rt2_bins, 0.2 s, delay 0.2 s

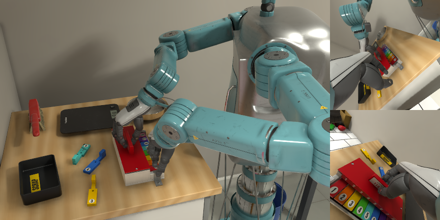R 439 184 70, 7 -2 -100, 90 43 5, 8, tips 15 34 124, 24 58 126, 6 57 126. L 330 338 111, 16 7 -98, -40 92 0, 9, tips 15 -30 124, 15 -64 126, 7 -43 74. Base. Camera 233 975 641, 10 -86 -49, -99 -12 0

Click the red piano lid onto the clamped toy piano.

0 128 128 125 128 128 128 255 128 128 128 128 128 128 128 128 128 128 128 128 128 128 128 232 128 128 128 128 128 128 128 128 128 128 128 128
